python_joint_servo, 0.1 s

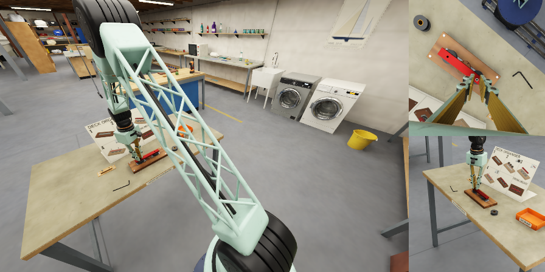R joints -4 46 98 0 36 -27, 840 50 78, 0 0 -100, -50 87 0, 17. Torso joints 166. Base. Camera 44 152 769, 59 -53 -61, -67 -74 0
arm.servo_j([-0.061, 0.807, 1.710, 0.000, 0.626, -0.463])
arm.gripper.move(0.017)
torso.move(0.166)
base.move(0.000, 0.000, 0.000)

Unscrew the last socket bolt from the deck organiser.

arm.servo_j([-0.061, 0.807, 1.710, 0.001, 0.625, -0.123])
